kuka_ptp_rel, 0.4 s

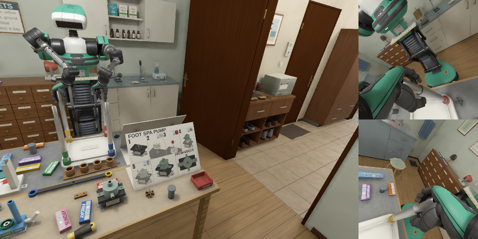R joints 110 1 -145 61 135 -96 173, 483 -137 316, 1 -1 -100, -72 -70 0, 40, tips 15 19 124, 24 75 126, 6 74 125, -10 41 61, -22 40 55. L joints 86 11 -98 39 120 -109 -134, 498 107 317, 0 0 -100, 97 26 -1, 40, tips 14 -19 124, 23 -74 125, 6 -74 125, -10 -41 60, -22 -40 55. Torso joints 416. Base. Camera 1743 -40 772, -77 47 -44, 48 87 8

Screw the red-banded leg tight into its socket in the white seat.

R: PTP_REL {A1 0.45, A2 1.45, A3 3.38, A4 4.43, A5 -7.91, A6 0.80, A7 -5.05}
R: GRIP(40.7)
R: SET_middle({middle_x 1.0, middle_y 0.6, middle_z 0.0})
R: SET_ring({ring_x 0.1, ring_y -0.3, ring_z 2.7})
R: SET_little({little_x 0.7, little_y -0.9, little_z 2.8})
L: PTP_REL {A1 -0.33, A2 5.33, A3 1.64, A4 6.42, A5 2.60, A6 6.04, A7 11.50}
L: GRIP(40.2)
L: SET_thumb({thumb_x 0.9, thumb_y -1.0, thumb_z 0.0})
L: SET_ring({ring_x 0.6, ring_y 0.9, ring_z 3.0})
L: SET_little({little_x 0.1, little_y 0.8, little_z 3.1})
